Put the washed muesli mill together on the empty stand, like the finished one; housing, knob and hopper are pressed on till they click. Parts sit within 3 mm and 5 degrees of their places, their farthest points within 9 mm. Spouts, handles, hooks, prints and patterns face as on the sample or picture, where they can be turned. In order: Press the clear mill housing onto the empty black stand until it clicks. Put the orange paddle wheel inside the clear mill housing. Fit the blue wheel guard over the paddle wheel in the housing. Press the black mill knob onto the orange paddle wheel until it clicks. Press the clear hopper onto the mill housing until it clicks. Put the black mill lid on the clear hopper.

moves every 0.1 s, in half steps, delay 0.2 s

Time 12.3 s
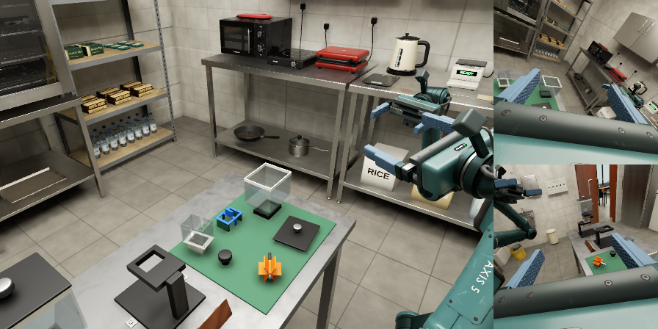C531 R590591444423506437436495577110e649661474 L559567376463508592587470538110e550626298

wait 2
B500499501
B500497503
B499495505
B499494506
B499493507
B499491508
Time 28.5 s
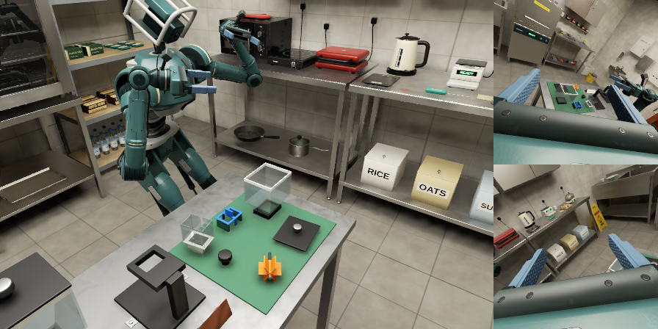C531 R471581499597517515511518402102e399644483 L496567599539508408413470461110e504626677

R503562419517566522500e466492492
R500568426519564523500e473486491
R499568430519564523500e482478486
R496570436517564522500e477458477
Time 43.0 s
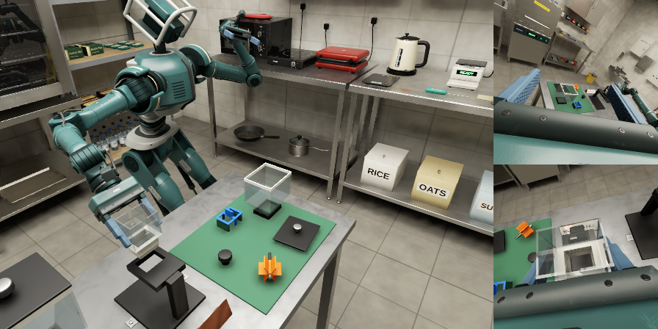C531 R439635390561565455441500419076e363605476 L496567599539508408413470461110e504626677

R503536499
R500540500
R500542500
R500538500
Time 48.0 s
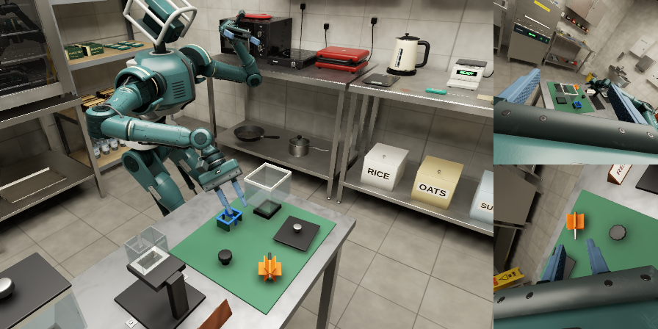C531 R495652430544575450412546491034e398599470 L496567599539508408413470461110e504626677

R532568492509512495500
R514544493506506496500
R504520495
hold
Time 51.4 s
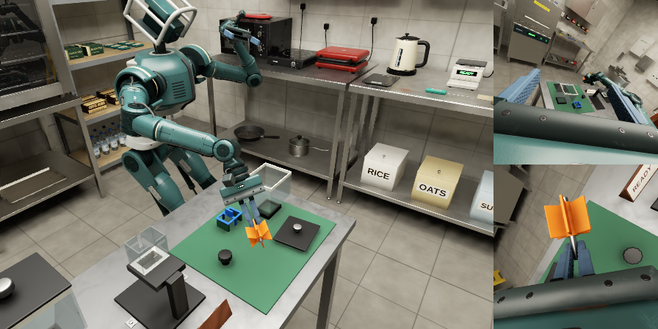C531 R498646414533580451406523475009e411596473 L496567599539508408413470461110e504626677

R390436472482464538500e421480491
R385444469482466538500e420492495
R383454469482466538500
R379462467485468537500
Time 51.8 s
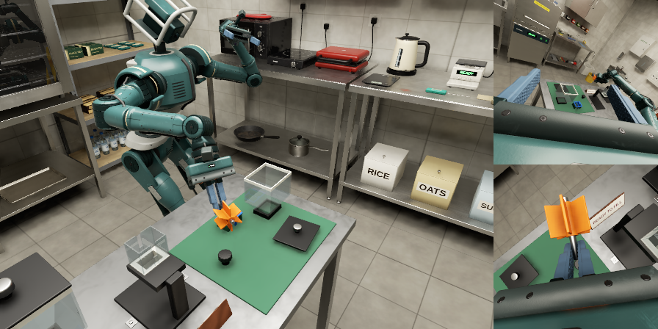C531 R474631408523581446414492450009e394592471 L496567599539508408413470461110e504626677

R378470466485470535500
R378476466485472531500
R381486468487476527500
R392498472491480522500
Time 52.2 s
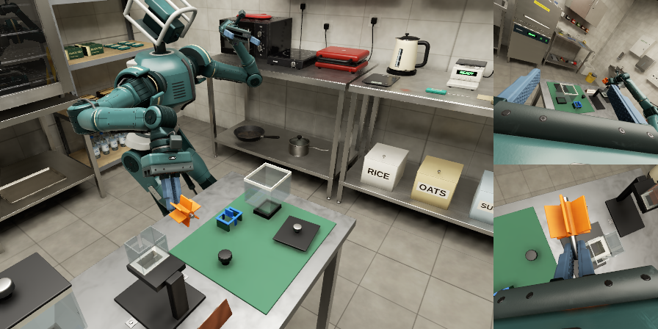C531 R447624401516579441434464434009e376597472 L496567599539508408413470461110e504626677

R423508481494486515500
R455514488494492508500
R481510494
R494502498
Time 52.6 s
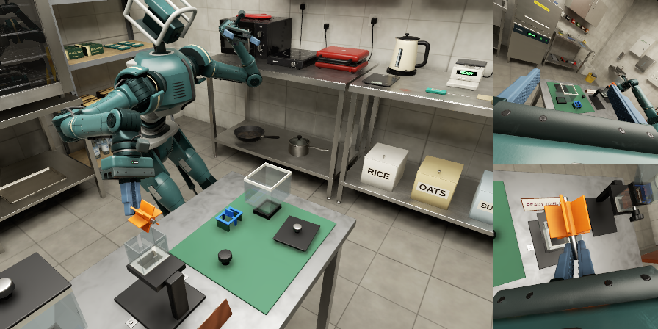C531 R429625397513578438446453430009e365603475 L496567599539508408413470461110e504626677

hold
hold
R499516497
R497532497500498500500
R497542497
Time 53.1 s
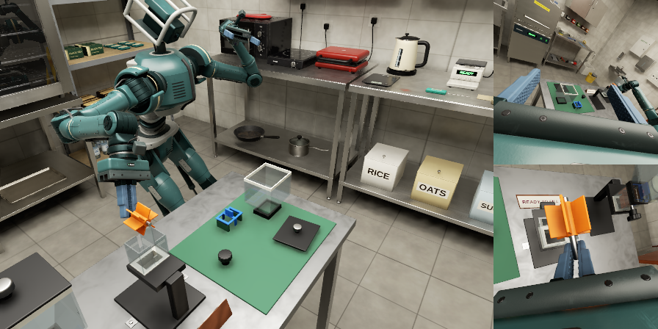C531 R429626396513577438446453430009e364604475 L496567599539508408413470461110e504626677

R498544499
R500542500
R500540500
R500538500
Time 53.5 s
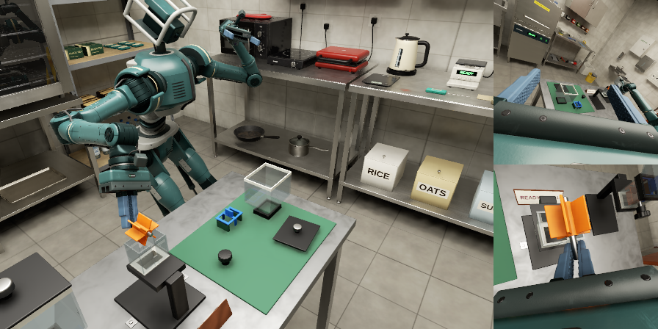C531 R428635396513577438447453430009e363605476 L496567599539508408413470461110e504626677

R500536500
R498532499
R498530499
R498526499
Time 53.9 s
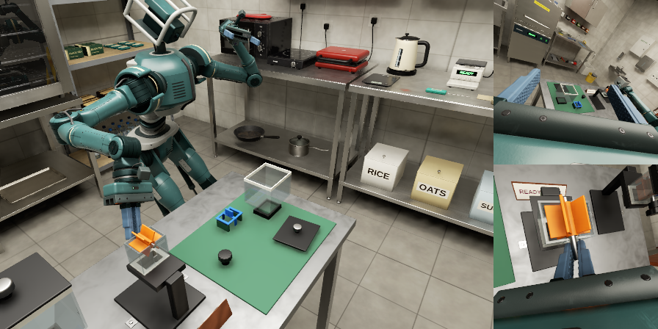C531 R429644396513577438447453429009e362605476 L496567599539508408413470461110e504626677

R498522499
R498514499
hold
hold
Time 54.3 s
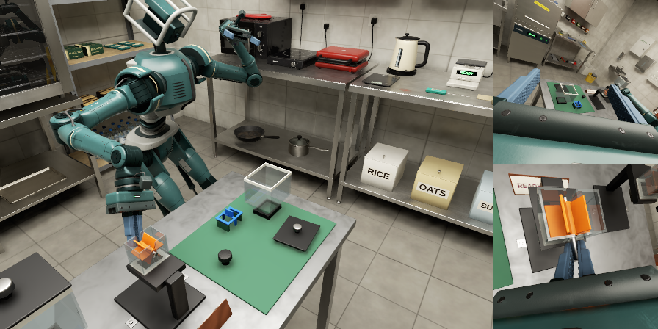C531 R428649396513577438447453429009e362605477 L496567599539508408413470461110e504626677

R498500499500500500511
hold
R501500498
hold
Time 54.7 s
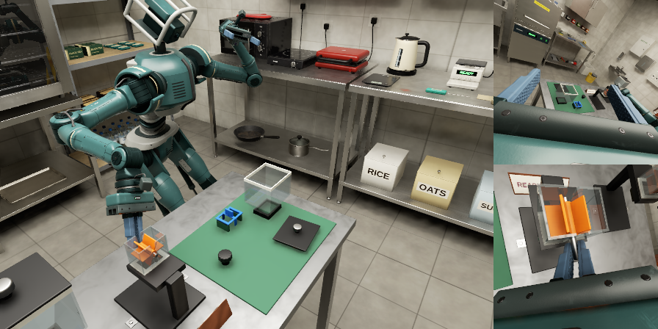C531 R428649396514577438447453430017e361605477 L496567599539508408413470461110e504626677

hold
hold
hold
R498488510
R495474522e485514509
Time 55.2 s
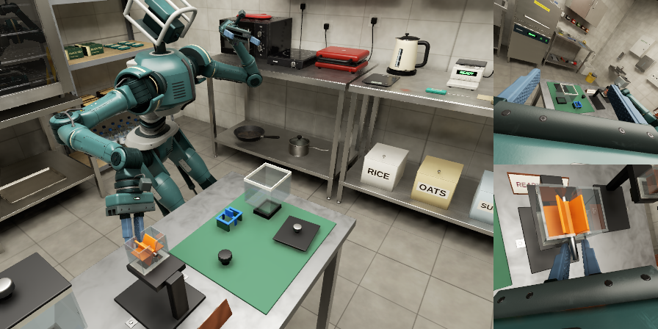C531 R428649396514577438447453429020e362605477 L496567599539508408413470461110e504626677

R495460537
R500456552501500498512
R520474571505500493500
R541496584509500489500
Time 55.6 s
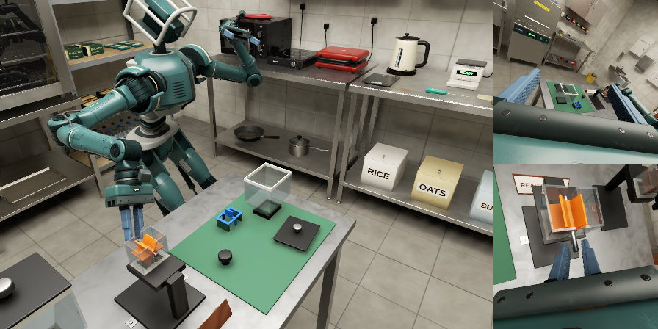C531 R428642402514577438447453429020e357608479 L496567599539508408413470461110e504626677

R556516595511500485500e497508503
R565530599511498483500e500504500
R570536598515498480500e505502498
R572540597516496478500
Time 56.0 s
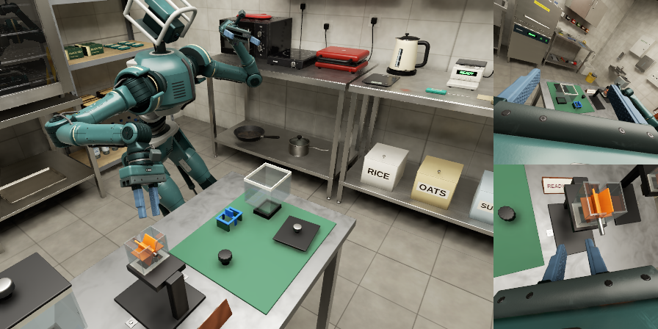C531 R439643424523579444443464426032e356609480 L496567599539508408413470461110e504626677

R574540594516496478500
R571544595516498478500
R574542594516498478500
R571542590515496480500
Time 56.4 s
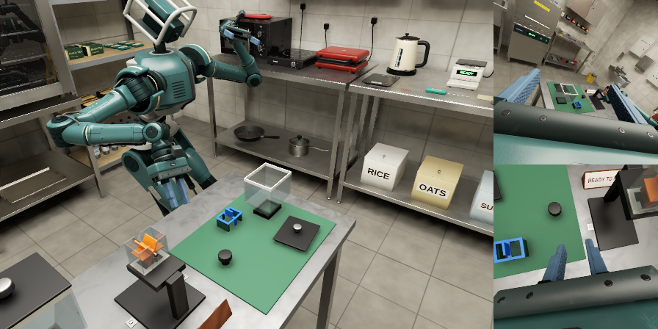C531 R453651443535581452440480422032e359607478 L496567599539508408413470461110e503626677

R567542584511498483500
R559540577508498486500
R543530557506498492500
R527518535504500495500
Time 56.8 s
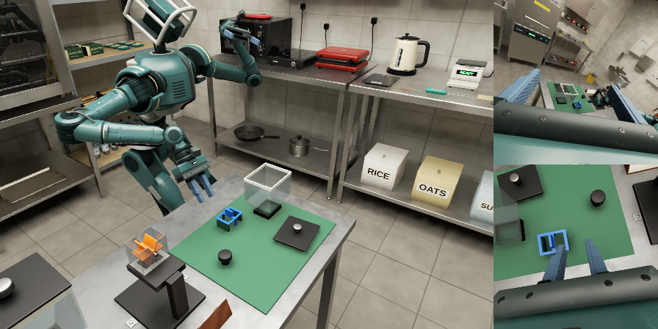C531 R468661462547579461440496420032e371602473 L496567599539508408413470461110e503626677

R513508516
hold
hold
hold
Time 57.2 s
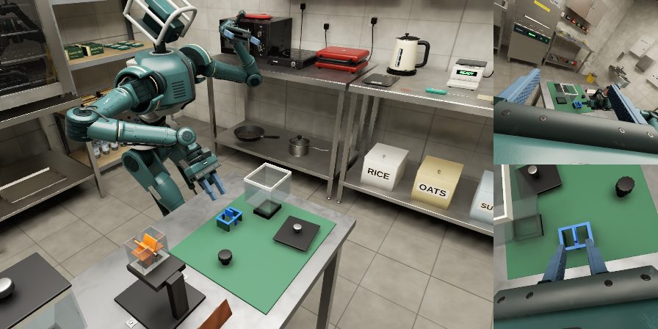C531 R473664469549578463440500420032e376600472 L496567599539508408413470461110e503626677

hold
R509514495e508504497
R519530491501500498500e522504494
R526540485e534500492
R527542481500500500486e540498493
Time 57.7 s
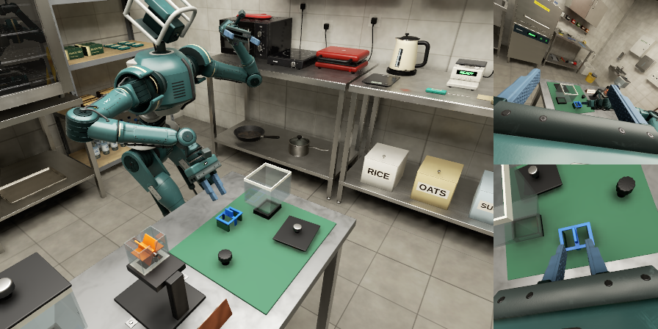C531 R474666468550578463440500420032e378601471 L496567599539508408413470461110e504626677

R526542480e539506495 Le498500499
R525540482e535508495
R515524489e521506496
hold
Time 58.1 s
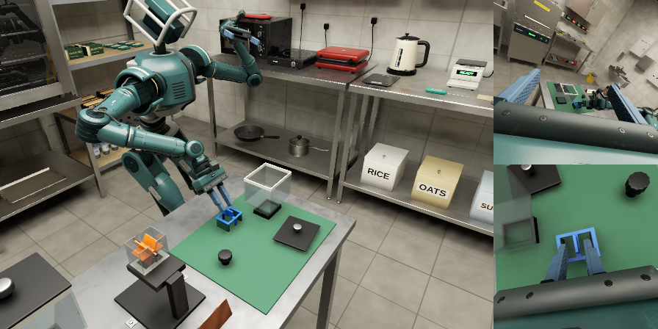C531 R480675464550578463440500420018e387602470 L496567599539508408413470461110e504626677

hold
R498500499500500500482
hold
hold
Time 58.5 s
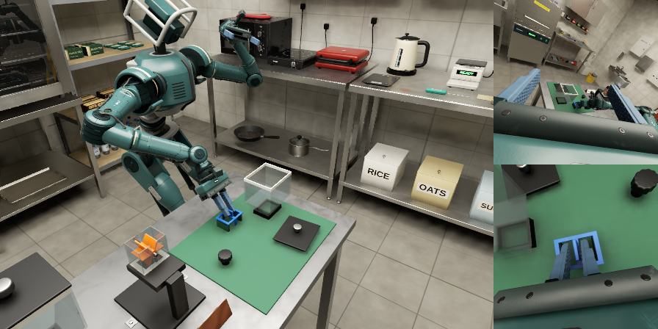C531 R481677463550578463440500420014e387602470 L496567599539508408413470461110e504626677

R500500500
hold
hold
R500482500
R500460500
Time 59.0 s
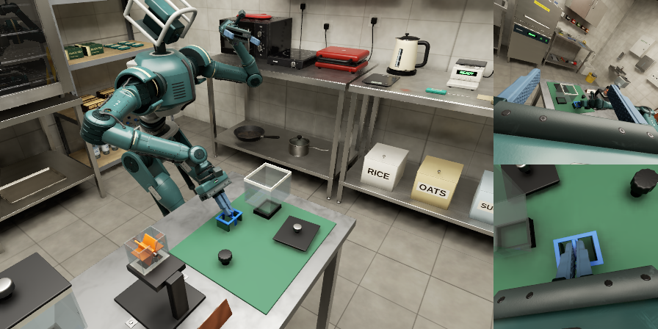C531 R481678463550578463440500420005e387602470 L496567599539508408413470461110e504626677

R499432497
R498410495
R488394482
R477386467
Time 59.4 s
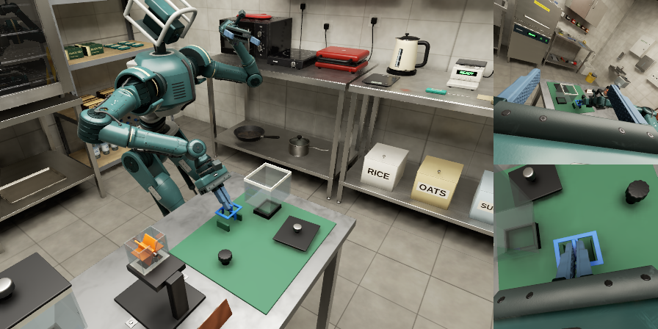C531 R481666463550578463440500420005e382601471 L496567599539508408413470461110e504626677

R465392449
R456402434
R448414422
R443426413
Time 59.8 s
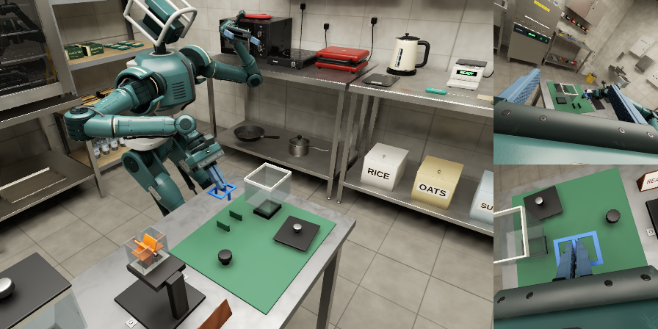C531 R475642454550578463440500420005e371601473 L496567599539508408413470461110e504626677

R439438407
R434446403
R433456401
R432464398
